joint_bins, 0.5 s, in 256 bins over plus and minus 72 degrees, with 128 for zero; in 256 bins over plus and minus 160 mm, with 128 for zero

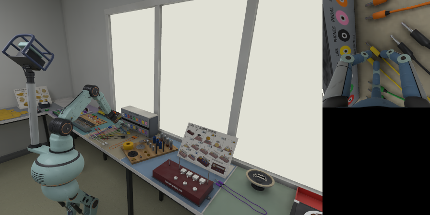R joints 4 44 99 -82 28 -55, 584 -161 33, 35 -50 -79, -45 65 -61, 23, tips 0 -20 147, 17 10 147, -17 10 147. Torso joints 284. Base. Camera -872 -1080 857, 89 33 -31, 35 -94 2

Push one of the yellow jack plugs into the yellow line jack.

128 133 125 124 128 132 43 128 128 128 128 128 128 128 128 128 128 128 128 128
